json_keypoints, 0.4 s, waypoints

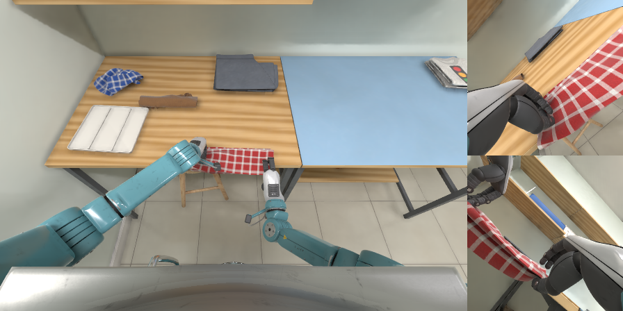R 477 -115 786, 84 0 -54, 54 0 84, 31, tips 15 24 124, 21 69 125, 4 71 125. L 511 112 796, 4 0 -100, -100 2 -4, 4, tips 15 -37 124, 21 -56 125, 4 -57 125. Base. Head 0 57. Camera 109 0 1442, 54 0 -84, 0 -100 0
{"right": {"points": [376.0, -115.2, 850.9, 462.9, -115.2, 764.3, 490.8, -115.4, 807.5], "thumb": [15.3, 23.6, 124.3], "index": [20.9, 69.4, 125.4], "middle": [4.0, 70.8, 125.1]}, "left": {"points": [505.8, 111.7, 915.9, 498.8, 112.4, 795.5, 522.8, 111.9, 796.5], "thumb": [15.1, -37.4, 123.6], "index": [21.0, -56.2, 125.0], "middle": [4.1, -56.7, 124.8]}, "base": [0.0, 0.0, 0.000], "head": [-0.001, 0.999]}

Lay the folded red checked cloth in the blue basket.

{"right": {"points": [373.4, -115.2, 851.9, 463.4, -115.3, 770.1, 485.1, -115.4, 803.7], "thumb": [15.4, 28.9, 124.3], "index": [20.9, 63.4, 124.8], "middle": [4.1, 64.8, 125.1]}, "left": {"points": [505.9, 111.9, 915.1, 498.3, 112.5, 794.7, 523.3, 112.0, 795.7], "thumb": [14.8, -36.4, 123.9], "index": [21.1, -56.5, 124.4], "middle": [4.1, -57.0, 125.0]}}
